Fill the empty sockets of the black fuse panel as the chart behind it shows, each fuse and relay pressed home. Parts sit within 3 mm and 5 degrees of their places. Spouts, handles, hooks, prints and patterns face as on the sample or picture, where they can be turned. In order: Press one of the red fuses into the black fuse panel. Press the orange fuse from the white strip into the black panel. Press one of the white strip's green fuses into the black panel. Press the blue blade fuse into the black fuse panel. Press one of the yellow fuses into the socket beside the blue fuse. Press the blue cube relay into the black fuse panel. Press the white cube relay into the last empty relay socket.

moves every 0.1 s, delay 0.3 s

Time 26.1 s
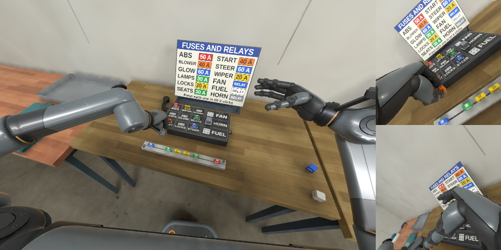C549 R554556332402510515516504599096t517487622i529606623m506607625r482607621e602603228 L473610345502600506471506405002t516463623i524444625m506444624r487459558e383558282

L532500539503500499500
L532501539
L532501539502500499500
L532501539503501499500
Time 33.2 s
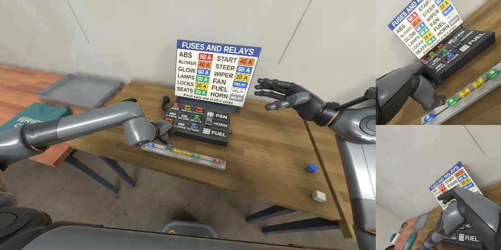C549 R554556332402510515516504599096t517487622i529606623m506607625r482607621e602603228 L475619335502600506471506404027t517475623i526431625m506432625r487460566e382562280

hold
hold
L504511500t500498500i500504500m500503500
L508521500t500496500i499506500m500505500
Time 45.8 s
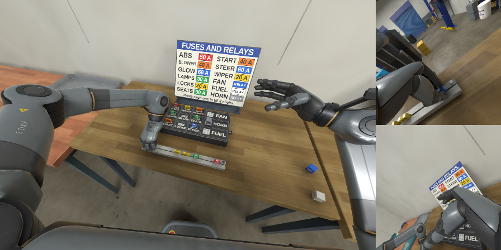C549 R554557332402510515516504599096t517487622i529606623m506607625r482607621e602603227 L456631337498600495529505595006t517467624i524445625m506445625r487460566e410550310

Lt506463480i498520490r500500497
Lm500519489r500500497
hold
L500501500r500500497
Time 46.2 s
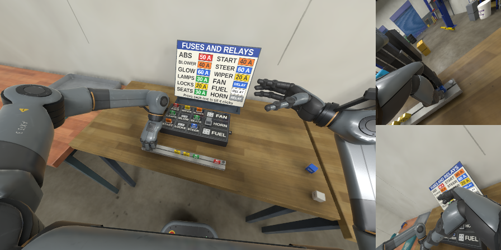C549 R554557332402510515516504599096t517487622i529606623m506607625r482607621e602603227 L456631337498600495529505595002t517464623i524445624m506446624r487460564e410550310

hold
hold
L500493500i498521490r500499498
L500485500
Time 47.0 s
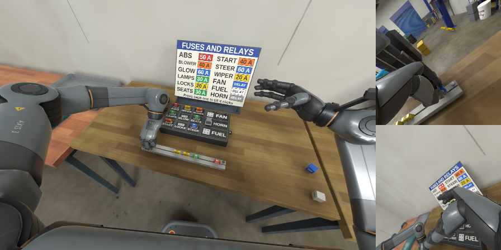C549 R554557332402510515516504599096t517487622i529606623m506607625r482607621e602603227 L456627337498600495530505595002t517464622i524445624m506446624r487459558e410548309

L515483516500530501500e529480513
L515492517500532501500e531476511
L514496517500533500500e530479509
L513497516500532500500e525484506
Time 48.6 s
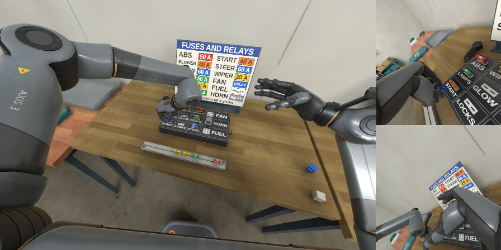C549 R554556332402510515516504599096t517487622i529606623m506607625r482607621e602603228 L478611361496600502590505456002t517464622i524445624m506446624r487458557e432525315

L514498516501532499500
L514498515501532499500
L513498515501532499500
L513499516501532499500
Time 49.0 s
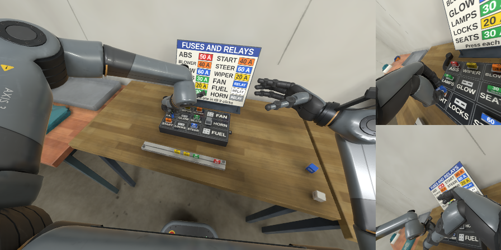C549 R554556332402510515516504599096t517487622i529606623m506607625r482607621e602603228 L483611368497600505563506423002t517464622i524445624m506446624r487458557e428523313

L513499516501532499500
L512501516500531499500
L511507514500528499500
L509513512501523498500
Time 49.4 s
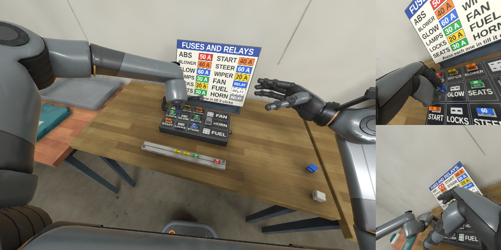C549 R554556332402510515516504599096t517487622i529606623m506607625r482607621e602603228 L490610376501600507513507401002t517464622i524445624m506446624r487458557e422522312

L505516507501513498500
L501516503500505499500
L500511500
L500506500
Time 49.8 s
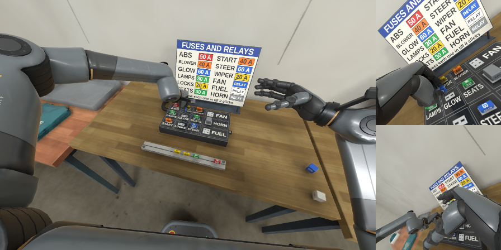C549 R554556332402510515516504599096t517487622i529606623m506607625r482607621e602603228 L495613381504600507475508404002t517464622i524445624m506446624r487458557e419527311

L500503500
L500501500
hold
hold
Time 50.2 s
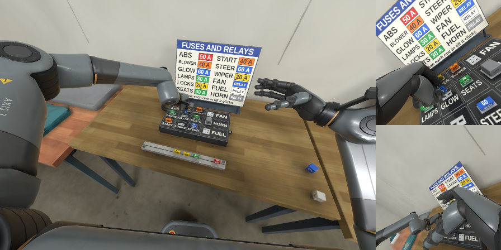C549 R554556332402510515516504599096t517487622i529606623m506607625r482607621e602603228 L495618382505600507473508404002t517464622i524445624m506446624r487458557e419530312

L500502498502503498500t506464481i498522489m500518489r500499499
L500504497503506496500
L499505498502504497500
L499504500
L500504500
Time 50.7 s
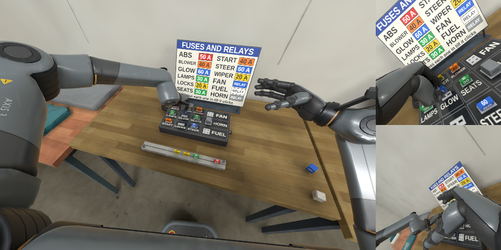C549 R554556332402510515516504599096t517487622i529606623m506607625r482607621e602603228 L495618382505600507472508404002t517464622i524445624m506446624r487458557e419530312

L501504500
L500504500
L499505499
hold
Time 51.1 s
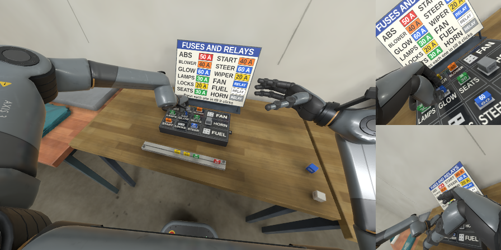C549 R554556332402510515516504599096t517487622i529606623m506607625r482607621e602603228 L495620381509599509468512406002t517464622i524445624m506446624r486457556e417532312

hold
hold
L500507499
L500511499
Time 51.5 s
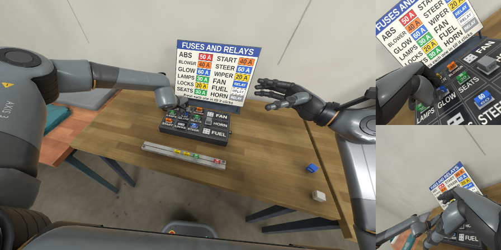C549 R554556332402510515516504599096t517487622i529606623m506607625r482607621e602603228 L495621382510599510468512406002t517464622i524445624m506446624r486457556e418532312

L500514499
L500515499
L500518499
L499520499t505463480i498520490
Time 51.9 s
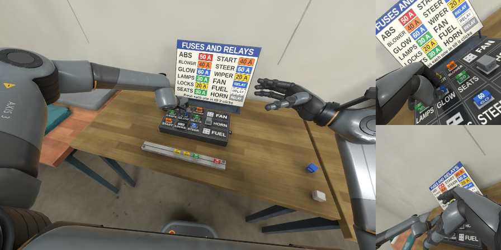C549 R554556332402510515516504599096t517487622i529606623m506607625r482607621e602603228 L495622382509599510468513406002t517464622i524445624m506446624r486457556e418533313

L499520499
L499516499
L499512499
L500508499
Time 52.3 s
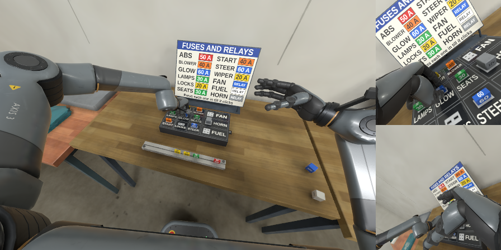C549 R554556332402510515516504599096t517487622i529606623m506607625r482607621e602603229 L495624383510599511468513406002t517464622i524445624m506446624r486457556e418534314

L500503499e502495500
L500499499e501496500
L500498499e500499500
Le500499500
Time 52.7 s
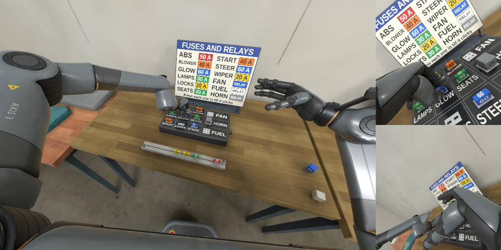C549 R554556332402510515516504599096t517487622i529606623m506607625r482607621e602603228 L495623382510599510468513406002t517463622i524444624m506445624r486457556e418534313

hold
hold
L500500499t504472487i499516493m500515492
L500501499t501490497i500505498m500505498
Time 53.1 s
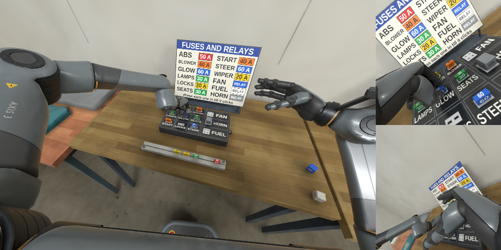C549 R554556332402510515516504599096t517487622i529606623m506607625r482607621e602603227 L495623381509599509468512406002t517463622i524444624m506445624r486457556e418533312

L500502499t500501500i500499500m500499500
L500500499t500501500i500499500m500499500
L500492500t500502500i500499500m500499500
L500483498t500502500i500499500m500498500
L500478485500500501500t500505499i501495499m500494499r500501502
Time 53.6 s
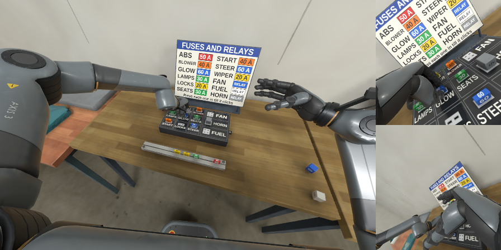C549 R554556332402510515516504599096t517487622i529606623m506607625r482607621e602603228 L495623381509599510468512406004t517465623i524443625m506444625r486457556e418533313

L500480470t500509500i501489499m500489499r500501505
L501489457499499501500t500507501i501491500r500501505
L502498449498499502500r500501505
L502503447498499502500m500498501r500501505e494492494
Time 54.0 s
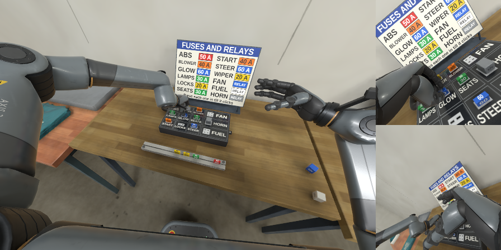C549 R554557332402510515516504599096t517487622i529606623m506607625r482607621e602603227 L495618378509599509468512406010t517468622i525441625m506441624r486457557e416529311

L501504446498499502500r500501505
L501504446498499503500
L501503447498499503500
L501506450498499502500
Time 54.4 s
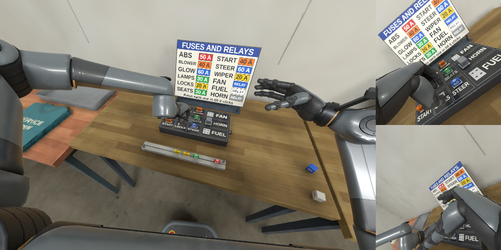C549 R554556332402510515516504599096t517487622i529606623m506607625r482607621e602603228 L495615358506599508469510405026t517475623i525432624m506431624r487459563e411524307

L501510456498500502500
L501514471
L501516487e509507507
L500511496
